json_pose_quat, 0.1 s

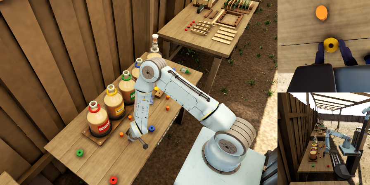R 518 75 36, 34 3 -94, 9 -100 0, 35. Base. Camera 146 491 1050, 39 -55 -74, -83 -56 -3
{"arm": {"position": [0.518, 0.075, 0.036], "rotation": [0.006, -0.984, -0.044, -0.174], "gripper": 0.035}, "base": [0.000, 0.000, 0.000]}

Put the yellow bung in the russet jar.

{"arm": {"position": [0.519, 0.074, 0.046], "gripper": 0.022}}
